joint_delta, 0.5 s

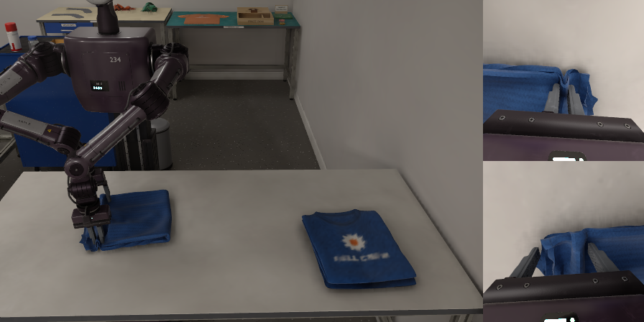R joints 71 33 -113 119 -60 -28 155, 274 -73 831, -2 11 -99, -24 96 12, 85. L joints 86 -4 -127 68 -57 8 -5, 478 -5 821, -1 6 -100, 17 -98 -6, 13. Torso joints 802. Base. Camera 1567 455 1753, -87 1 -50, 0 100 1

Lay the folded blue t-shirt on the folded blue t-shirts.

R486498493481518492479500 L497499498497502500499494
